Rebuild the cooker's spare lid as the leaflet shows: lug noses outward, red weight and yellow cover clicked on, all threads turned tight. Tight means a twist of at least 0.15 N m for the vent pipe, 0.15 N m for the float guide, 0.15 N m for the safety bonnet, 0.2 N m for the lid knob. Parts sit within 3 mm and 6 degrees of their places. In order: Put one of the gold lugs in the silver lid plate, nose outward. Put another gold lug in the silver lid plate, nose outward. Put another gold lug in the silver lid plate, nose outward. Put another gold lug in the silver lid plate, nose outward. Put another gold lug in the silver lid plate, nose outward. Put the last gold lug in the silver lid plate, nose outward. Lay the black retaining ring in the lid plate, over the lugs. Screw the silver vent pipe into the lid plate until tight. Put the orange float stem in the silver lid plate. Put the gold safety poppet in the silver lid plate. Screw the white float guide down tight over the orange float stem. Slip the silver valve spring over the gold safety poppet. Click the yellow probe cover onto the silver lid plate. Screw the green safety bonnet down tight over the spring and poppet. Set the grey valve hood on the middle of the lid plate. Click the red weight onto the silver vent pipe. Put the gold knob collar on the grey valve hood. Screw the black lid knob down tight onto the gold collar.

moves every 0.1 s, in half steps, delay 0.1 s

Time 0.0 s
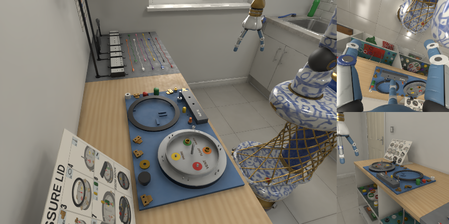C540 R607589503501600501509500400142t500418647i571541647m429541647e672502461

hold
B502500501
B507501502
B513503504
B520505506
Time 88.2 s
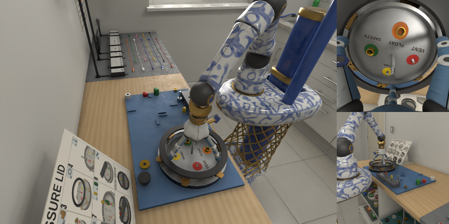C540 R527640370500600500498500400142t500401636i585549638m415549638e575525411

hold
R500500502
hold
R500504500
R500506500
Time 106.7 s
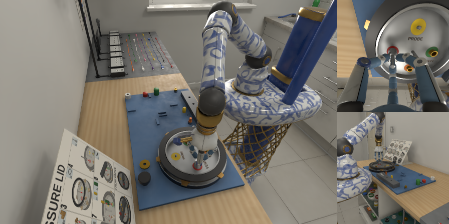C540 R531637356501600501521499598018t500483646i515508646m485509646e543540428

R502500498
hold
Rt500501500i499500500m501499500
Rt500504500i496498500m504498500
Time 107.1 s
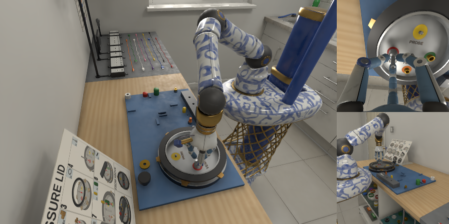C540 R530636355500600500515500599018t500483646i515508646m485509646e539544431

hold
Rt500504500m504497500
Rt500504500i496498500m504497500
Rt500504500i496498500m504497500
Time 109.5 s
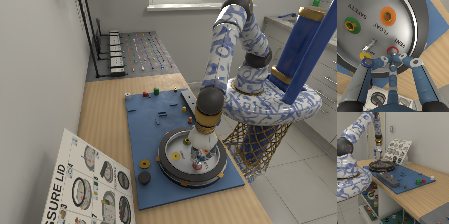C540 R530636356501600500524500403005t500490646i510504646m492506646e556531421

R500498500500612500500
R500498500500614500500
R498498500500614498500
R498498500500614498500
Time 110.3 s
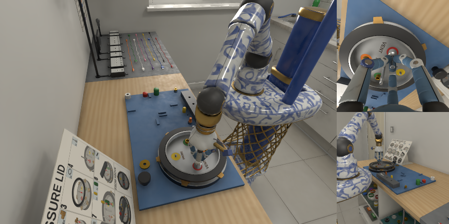C540 R530636356500600500401500489005t500489646i509504646m491505646e567528413

R500498500500612498500
R500500500500614500500e521502486
R500500500502614500500
R500498500502614498500
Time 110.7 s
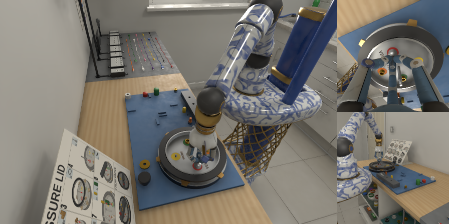C540 R530636356500600500419501559005t500490646i508505646m490505647e572528409

R500500500500614498500
R500500500500614500500
R500500500500614500500t500509495m513490492
R500500500502614500500
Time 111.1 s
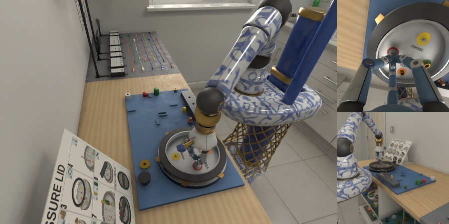C540 R530636356501600500492500600005t500490646i508506646m490505647e578529405

R500500500502612500500
R500500500500596500500e538514470
R500502502500578498500e553528457
R499504504502568498500e577558433
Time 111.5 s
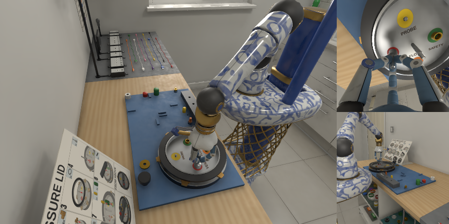C540 R530636356501600500571500571005t500490646i508506646m490505647e584531400

R498502500502554500500e589582423
R498500498500530502500e560562450
hold
Ri486495492m513490491
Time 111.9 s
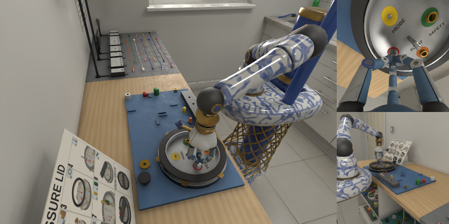C540 R530636356500600499590500544005t500490646i509506646m490505647e599544388

R500500500
Rt500506497i491496495m509493494
Rt500501499i498499499m502498499
R498498500500484500500t500499500i500501500m499500500
R498498500500442500500t500499500i501501500m499501500
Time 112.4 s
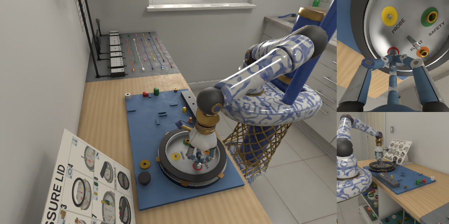C540 R530636356500600500589500545006t500489646i510506646m490506647e600544388

R500500500500404502500t500498500i501501500m498501500
R500500502500388502500t500497500i502501500m498501500
R500500502500386502500t500496500i503501500m497502500e483482515
R500500500500386500500m497502500
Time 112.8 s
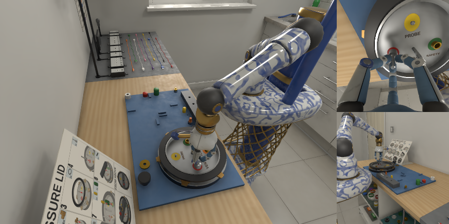C540 R530636356500600500539500592012t500487646i511508647m487507647e596540390

R502502500500386500500
R500500500500386502500t500499501i501500500
R500498502500386502500t500499501i501500500
R500498500500386500500i501500500
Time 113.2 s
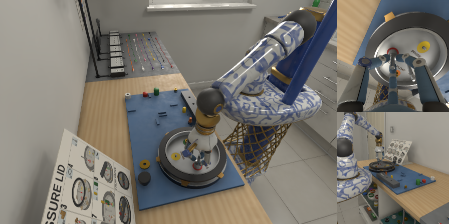C540 R530636355500600500466500594016t500485646i513509647m485509647e592536394

R500498500498386500500t500499500m500500499e479484516
R500500500498386500500
R502500500500386502500
R500500502500388502500
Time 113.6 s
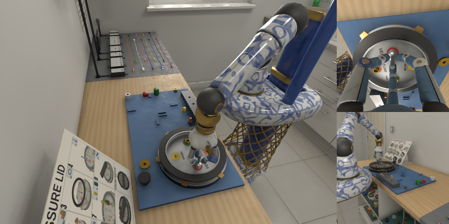C540 R530636355500600500407500536017t500483647i514509647m485509646e587533398

R500498502500388500500
R500498500500386500500
R500500500500386500500
R500500500500386500500
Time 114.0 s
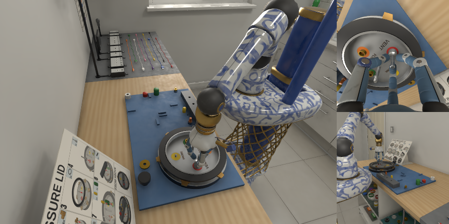C540 R530636356500600500411500454018t500483647i514509647m485509646e581530403

R500498500500386500500
R500498500498388500500e479496516
R500500500498388500500
R500500500500386502500
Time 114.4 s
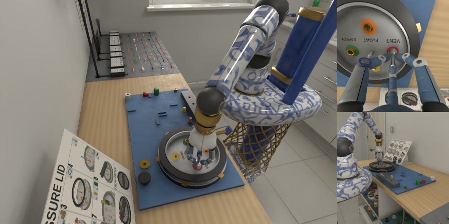C540 R530636356500600500476500403018t500483647i514509647m485509646e576529407

R500498500500386502500
R502498500500386500500
R500500500500386500500
R500500502500386502500
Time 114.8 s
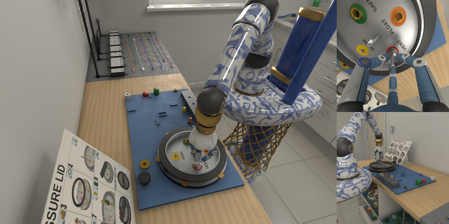C540 R530636355500600500566500425018t500483647i514509647m485509646e570528411

R500500502500388502500
R500500500500388500500e479504514
R500500500500386500500
R502500500500386500500
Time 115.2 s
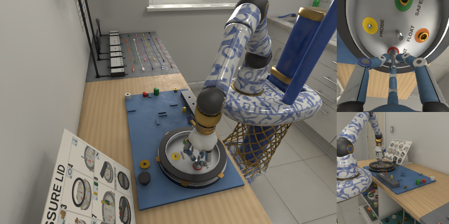C540 R530636356500600500600500500018t500483647i514509647m485509646e565529414

R500500502500386500500
R500500500498386500500
R500500500498392500500
R500500502500412502500e460516527
